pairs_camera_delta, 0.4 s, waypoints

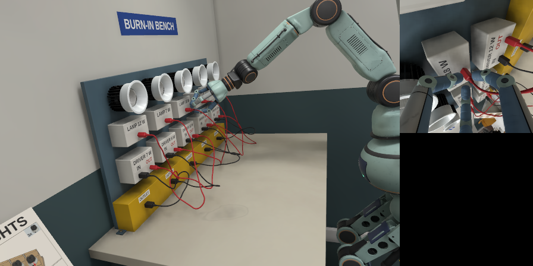R -24 -110 1189, -83 55 8, 42 73 -54, 20, tips 0 -15 143, 18 9 145, -17 9 145. Base. Camera 1298, -13 -95 -27

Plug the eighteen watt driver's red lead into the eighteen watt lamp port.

position x=+47 y=-24 z=-18 rotation rx=+0.0 ry=+0.0 rz=-0.1 grip=+38 thumb thumb_x=+0 thumb_y=-23 thumb_z=+3 index index_x=+14 index_y=+10 index_z=+2 middle middle_x=-16 middle_y=+11 middle_z=+2
